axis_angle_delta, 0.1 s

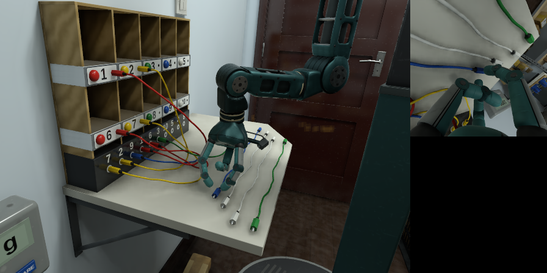R 186 286 25, -17 49 -85, -27 81 52, 30, tips 0 30 107, 17 10 152, -17 10 152. Base. Camera -150 751 353, 60 -72 -35, -76 -65 4

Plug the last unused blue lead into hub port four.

position: 0.0 -0.1 -1.4; rotation: -0.99 -0.15 0.00 0.5; gripper: 3.0; thumb: 0.0 0.0 -0.1; index: 0.0 0.0 -0.1; middle: 0.0 0.0 0.0
base: 0.0 0.0 0.0
